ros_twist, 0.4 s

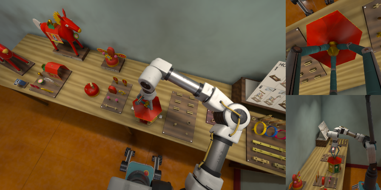R 522 48 187, 0 1 -100, 85 53 0, 21, tips 0 -18 199, 14 8 199, -15 9 199. Base. Camera 248 9 935, 40 10 -91, 23 -97 0

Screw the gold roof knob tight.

twist: {linear: {x: 0.000, y: -0.001, z: -0.001}, angular: {x: -0.01, y: 0.01, z: -1.96}}
gripper: {position: 0.007}
thumb: {thumb_x: 0.000, thumb_y: 0.000, thumb_z: 0.000}
index: {index_x: 0.000, index_y: 0.000, index_z: 0.000}
middle: {middle_x: 0.000, middle_y: 0.000, middle_z: 0.000}
cmd_vel: {linear: {x: 0.000, y: 0.000}, angular: {z: 0.000}}
